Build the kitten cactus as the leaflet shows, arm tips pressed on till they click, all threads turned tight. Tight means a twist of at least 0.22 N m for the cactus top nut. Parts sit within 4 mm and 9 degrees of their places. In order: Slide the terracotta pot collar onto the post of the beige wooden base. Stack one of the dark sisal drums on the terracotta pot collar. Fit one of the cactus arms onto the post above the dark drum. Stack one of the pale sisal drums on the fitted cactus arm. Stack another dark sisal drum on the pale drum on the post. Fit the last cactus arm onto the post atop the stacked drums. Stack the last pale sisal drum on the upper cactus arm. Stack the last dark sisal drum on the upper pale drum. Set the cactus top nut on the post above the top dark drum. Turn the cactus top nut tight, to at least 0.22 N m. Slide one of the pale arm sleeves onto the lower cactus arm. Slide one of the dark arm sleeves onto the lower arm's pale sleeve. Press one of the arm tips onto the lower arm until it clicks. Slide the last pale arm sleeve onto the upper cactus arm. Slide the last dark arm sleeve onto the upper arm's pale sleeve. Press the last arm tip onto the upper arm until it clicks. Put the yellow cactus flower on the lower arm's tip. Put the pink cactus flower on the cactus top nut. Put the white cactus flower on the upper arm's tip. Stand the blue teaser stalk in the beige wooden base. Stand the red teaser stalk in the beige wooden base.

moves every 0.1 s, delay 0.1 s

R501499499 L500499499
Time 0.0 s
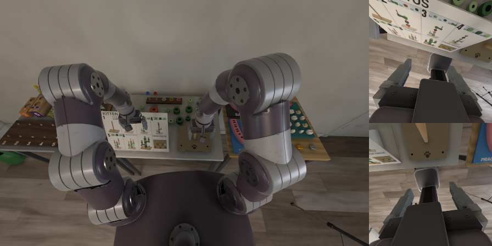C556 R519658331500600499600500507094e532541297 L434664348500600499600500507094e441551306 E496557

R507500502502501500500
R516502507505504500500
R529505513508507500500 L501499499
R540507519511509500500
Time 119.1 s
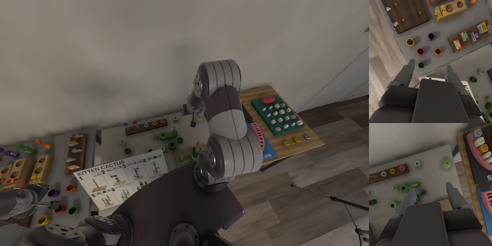C556 R507666375493591542598499518078e518555315 L354663264460591513532500595078e412551245 E469557

L500499500
hold
hold
hold
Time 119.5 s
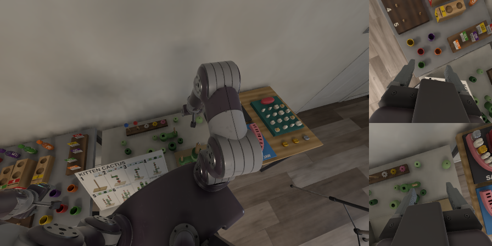C556 R507666376493591542598499518078e518555315 L354663264460591513532500595078e412552245 E469557

B499501496
B498502487
B496503476
B494505465
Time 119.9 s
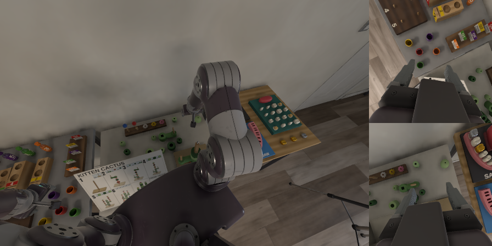C556 R507666376493591542598499518078e518555315 L354663264460591513532500595078e412552244 E469557

B491507454
B490508444
B489509437
R500499499 B488511432
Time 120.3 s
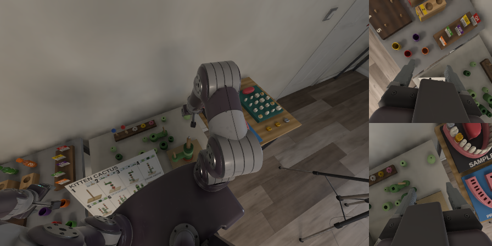C556 R507666376493590542598499518078e517555316 L354663264460591513532500595078e412552244 E469557

B487512426
B487512423
B486511422
B486512422
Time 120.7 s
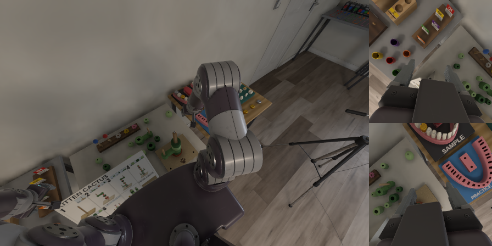C556 R507666376493590542598499518078e516555316 L354663264460591513532500595078e412552243 E469557

B487512425
B488511430
B489509435
B490508443
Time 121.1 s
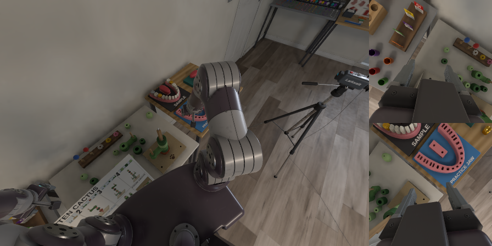C556 R507666376493590542598499518078e517555316 L354663264460591513532500595078e412552244 E469557

B491507452
B493506461
B495504472
B497502483
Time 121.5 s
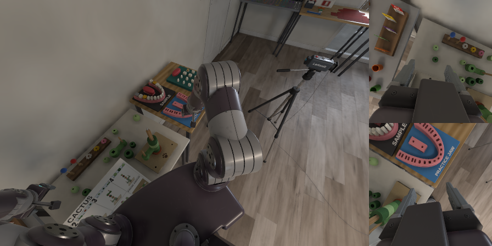C556 R507666376493590542598499518078e517555316 L353663264460591513532500595078e411552244 E469557

hold
hold
hold
hold
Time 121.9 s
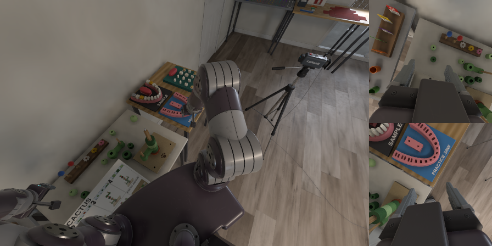C556 R507666375493590542598499518078e518555314 L354663264460591513532500595078e412552245 E469557

hold
E504500
E523500
E554500
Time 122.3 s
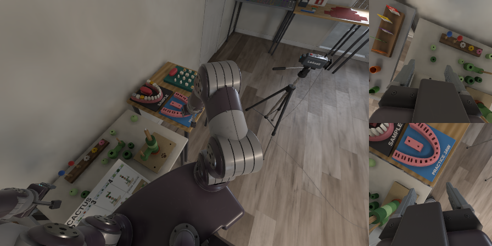C556 R508666375493590542598499517078e519555314 L354663266460591514533500594078e412552246 E469557

E587500
E610500
E616500
E602500
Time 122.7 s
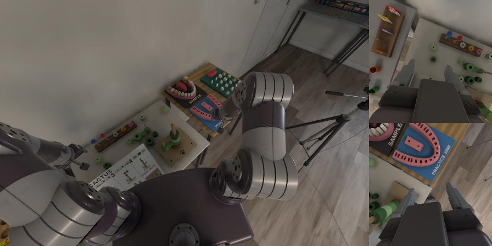C556 R559666363509591542598499481078e547555302 L375663315468591527564500576078e422552276 E490557

E572500
hold
hold
hold
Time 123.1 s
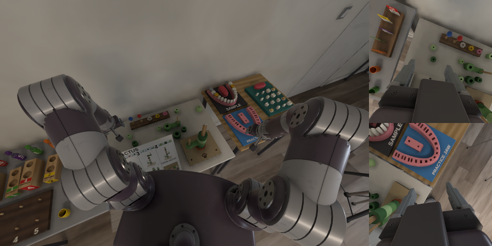C556 R595666339521590537588499452078e565555284 L406663348477591535584500554078e438552297 E508557

hold
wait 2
L501500500500501500500
L504504504501504501500
L509509508502508501500
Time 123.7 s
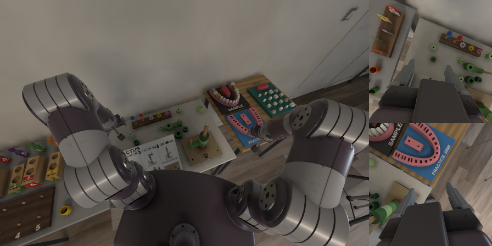C556 R596666338521590537587499452078e566555283 L407663349478591536585500552078e439552298 E508557

L516514514502513501500
L521519518503517501500
L522520520504519501500
L524520519504519501500
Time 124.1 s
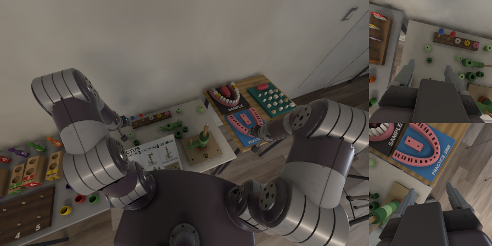C556 R596666337521590537587499452078e566555283 L413669355483589542593501536078e437554305 E508557

L524520519504519501500
L524521518504519500500
L524521519504519500500e495520526
L524521518504518500500e496521525
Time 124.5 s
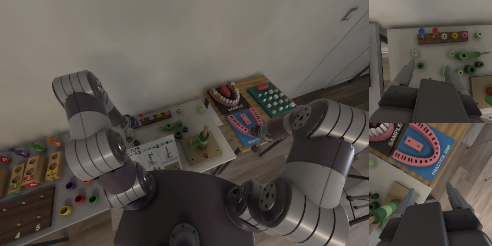C556 R596666337521590537587499452078e566555283 L423679364496587549600500508078e435563315 E508557

L524522517504519500500
L525522517505519499500
L526521517505519499500
L526521516504518499500
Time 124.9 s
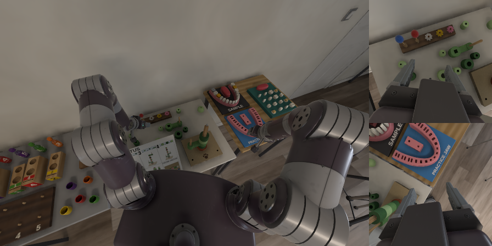C556 R596667337521591537587499452078e566556283 L434690372511584553598500480078e434573325 E508557

L526521515504518499500
L526521515504519498500
L526522514504519498500
L527522513504519498500
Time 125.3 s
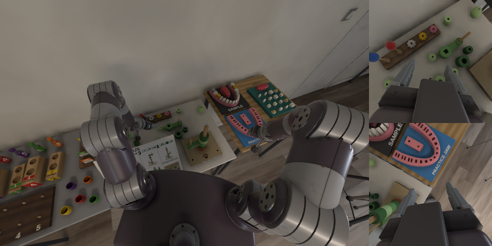C556 R596667337521590537587499452078e566556283 L445699379527581553589500454078e435585332 E508557

L526521513504518498500
L526522512503518498500
L526522512503519498500
L525521512503518497500
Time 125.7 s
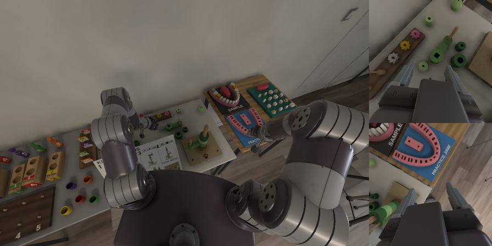C556 R596667337521590537587499452078e566556283 L457710384544577546573499431078e437598339 E508557

L523521511503517497500
L521520509503515498500
L516515507502509499500
L511510506
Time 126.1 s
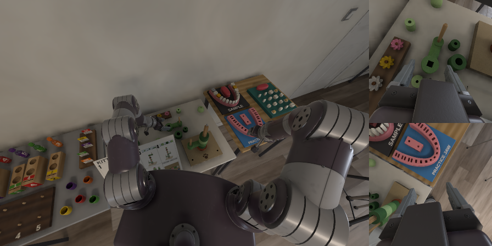C556 R596667337521590537587499452078e566556283 L467719389558574535553499415078e439612343 E508557

L506505504
hold
hold
hold
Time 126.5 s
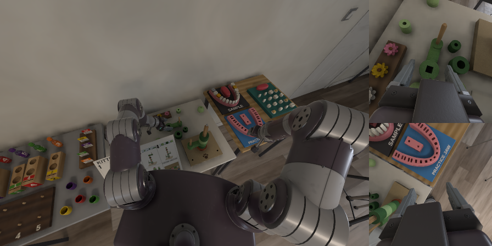C556 R596667337521591537587499452078e566556283 L470722391559573534550500414078e441616344 E508557

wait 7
L501500500
L502503500
L502504499500499500500
L501504499
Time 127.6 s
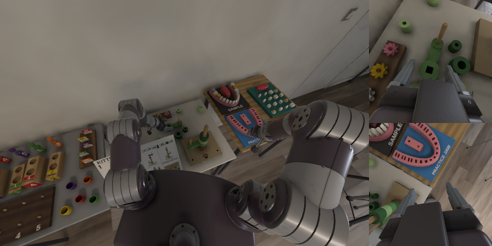C556 R596667337521591537587499452078e566556283 L471724391559573534551500414078e442617344 E508557

L501504499
L501504499
L500505499
L500505499
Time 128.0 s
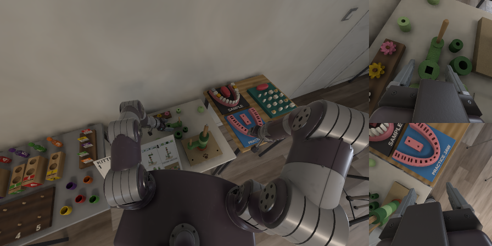C556 R596667337521591537587499452078e566556283 L471726391559573535551500414078e442619344 E508557

L500505499
L500505499
L500505499
L500504500
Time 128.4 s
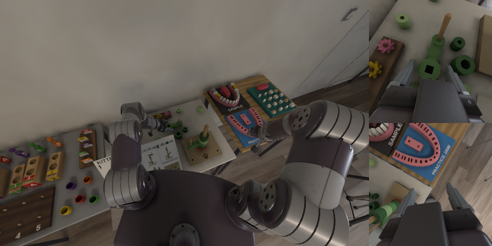C556 R596667337521591537587499452078e566556283 L471728391559573535551500414078e442622343 E508557

L500504499
L500505499
L499504500
L500504499
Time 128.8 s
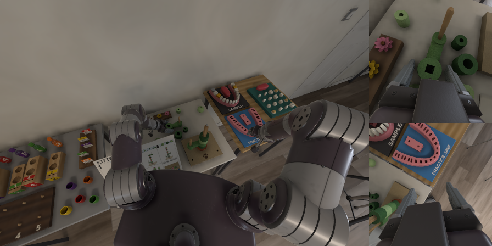C556 R596667337521591537587499452078e566556283 L471731391559573535551500414078e442624343 E508557

L500504499
hold
hold
L500499499500500500460
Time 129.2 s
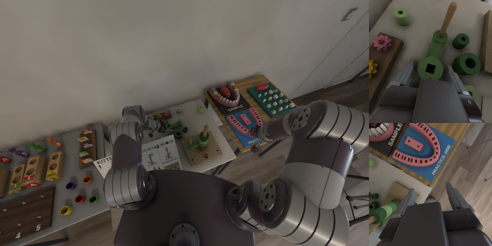C556 R596667337521591537587499452078e566556283 L471732391559573535551500414078e442626343 E508557

L500499499500500500460
L500499499500500500460
L500499499500500500490
L500499499500500500490
L500499499500500500490
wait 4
L500487499
